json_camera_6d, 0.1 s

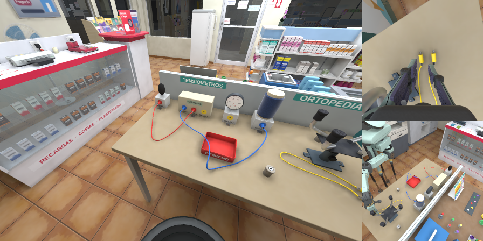R 663 215 436, 11 73 68, -73 52 -44, 26. Base. Camera 516, 0 -76 -64
{"arm": {"position": [0.663, 0.215, 0.436], "rotation": [0.676, 0.445, -0.587, -0.729, 0.521, -0.444], "gripper": 0.026}, "base": [0.000, 0.000, 0.000]}

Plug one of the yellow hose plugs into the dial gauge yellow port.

{"arm": {"position": [0.663, 0.217, 0.438], "rotation": [0.677, 0.445, -0.587, -0.728, 0.522, -0.444], "gripper": 0.026}, "base": [0.000, 0.000, 0.000]}
